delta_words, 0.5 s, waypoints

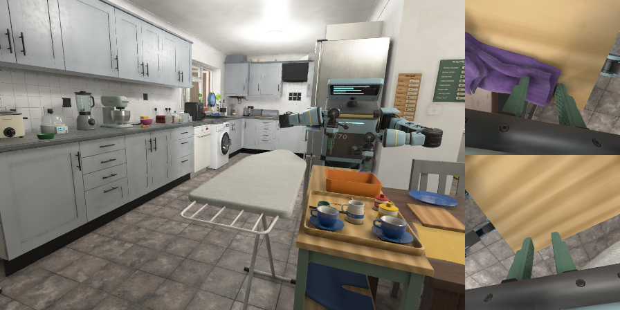R 625 247 1518, 0 100 0, -58 0 -81, 27. L 859 390 1506, -6 99 -12, 37 13 92, 38. Base. Camera 1207, 1 20 98, 100 -3 0

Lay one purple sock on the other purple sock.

R down 1 L left 4 near 10 tipaway 0 close 29 B500500500
